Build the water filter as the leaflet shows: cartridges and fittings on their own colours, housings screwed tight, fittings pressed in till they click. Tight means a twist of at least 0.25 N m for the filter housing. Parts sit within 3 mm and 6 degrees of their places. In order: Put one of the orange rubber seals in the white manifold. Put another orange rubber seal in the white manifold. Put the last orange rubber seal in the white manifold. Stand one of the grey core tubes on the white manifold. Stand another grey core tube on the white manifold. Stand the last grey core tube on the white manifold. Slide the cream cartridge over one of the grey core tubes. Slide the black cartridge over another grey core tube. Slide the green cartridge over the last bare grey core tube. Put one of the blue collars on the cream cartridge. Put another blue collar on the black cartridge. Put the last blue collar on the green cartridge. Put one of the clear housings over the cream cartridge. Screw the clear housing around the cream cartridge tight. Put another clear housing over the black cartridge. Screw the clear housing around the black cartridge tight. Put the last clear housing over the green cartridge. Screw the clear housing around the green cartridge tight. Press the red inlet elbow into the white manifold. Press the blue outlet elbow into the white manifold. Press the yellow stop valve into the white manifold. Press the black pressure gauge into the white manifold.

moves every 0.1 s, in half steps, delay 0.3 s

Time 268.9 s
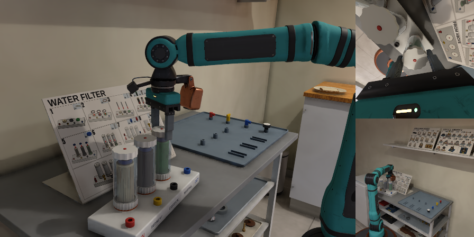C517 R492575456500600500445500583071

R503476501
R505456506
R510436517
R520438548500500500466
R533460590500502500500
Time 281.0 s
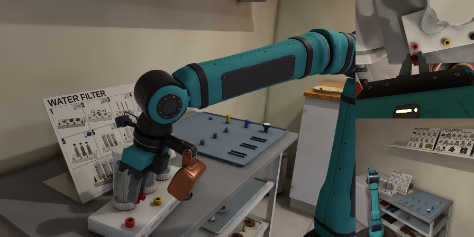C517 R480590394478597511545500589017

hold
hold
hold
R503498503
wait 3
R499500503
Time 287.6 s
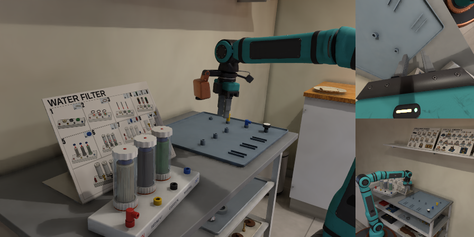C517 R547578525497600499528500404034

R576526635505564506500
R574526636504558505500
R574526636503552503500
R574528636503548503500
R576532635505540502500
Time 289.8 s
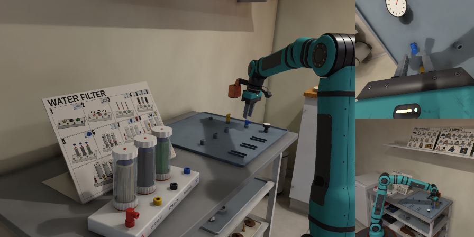C517 R589601606489599509434500425034

R501514497
R501526497
R503534497
R502530495
R500520496
R499508498
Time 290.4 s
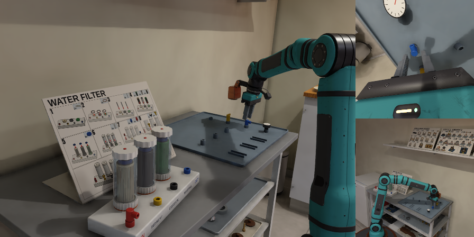C517 R589604606489599509434500425034

hold
hold
R501496497500502500475
hold
hold
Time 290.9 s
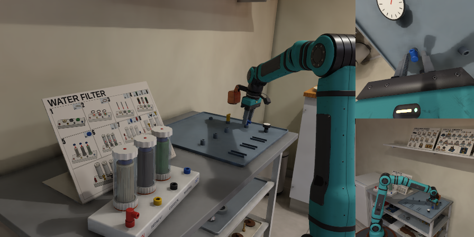C517 R589609606489599509434500425034

hold
R501496497
R501488497
R501478497
R501462497
R499452498
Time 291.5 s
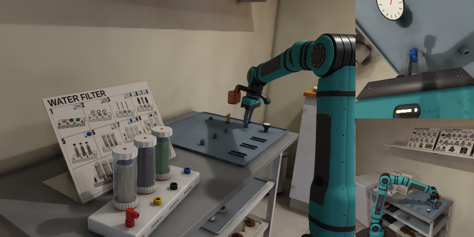C517 R590608605489599509433500425017

R499452498
R501462497
R501478497
R501490497
hold
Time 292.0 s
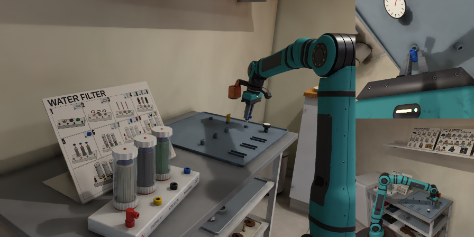C517 R589601605489599509433500425017

hold
R492496484
R483496468
R464492437502498499500
R447490410
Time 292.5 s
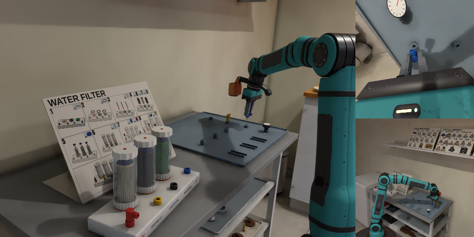C517 R590599605489599509433500425017

R432488382
R423488368500498500500
R421490363498496501500
R418490362498494501500
R418490362499494503500
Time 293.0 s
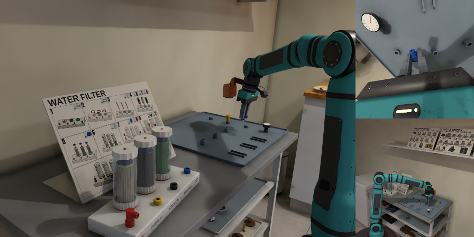C517 R579597588490599510434501425017

R417488360499494503500
R417488360499494503500
R417488360498494501500
R417488360498494501500
R417490360498492501500
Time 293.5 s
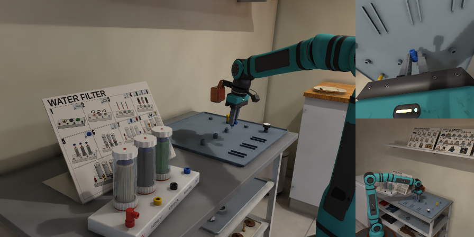C517 R561596556490599510437501422017

R417490360499492503500
R417490360499492503500
R417488360499494503500
R417488360496494502500
R416490361496494502500
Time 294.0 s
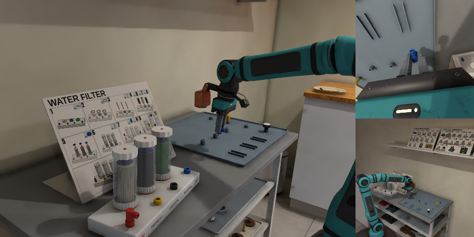C517 R542594525489599510442501419017

R417492360496494502500
R417492360
R419494363498496501500
R422498371
R432504386
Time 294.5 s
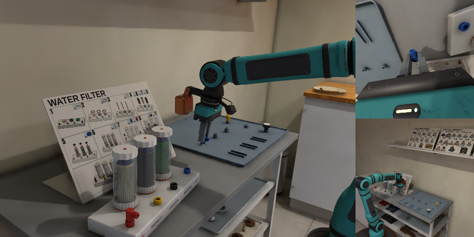C517 R524592493489599509445501416017

R450508415
R468512446
R486508474
R495502489
hold
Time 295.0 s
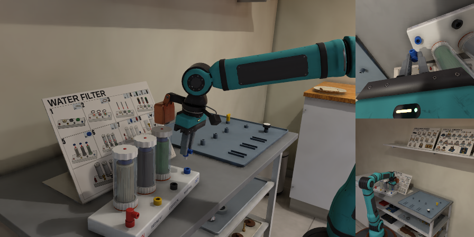C517 R509593468489599509447501416017

hold
hold
R503502497
R507506492502498499500
R514510487
R516512486
